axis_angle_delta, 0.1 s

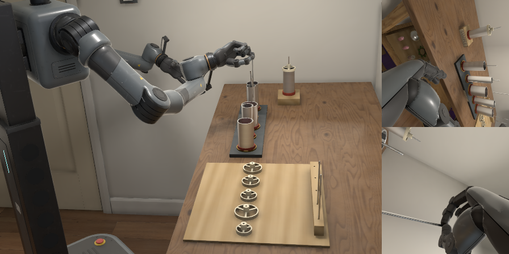R 648 -338 289, 49 -87 -1, 81 45 37, 0, tips 17 37 107, 24 51 109, 6 45 64, -13 42 57. L 632 96 137, -33 -94 3, -68 26 68, 96, tips 17 13 122, 29 -106 123, 6 -107 125, -18 -107 121. Base. Camera -513 -1656 821, 50 76 -41, 81 -58 -8

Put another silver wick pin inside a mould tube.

right position: -0.3 1.7 -0.5; rotation: 0.05 -0.38 0.92 0.1; thumb: 0.1 0.4 -0.2; index: -0.1 -0.5 -0.3; middle: 0.0 0.0 0.0; ring: 0.0 0.0 0.0
left position: 0.0 0.0 0.0
base: 0.0 0.0 0.0
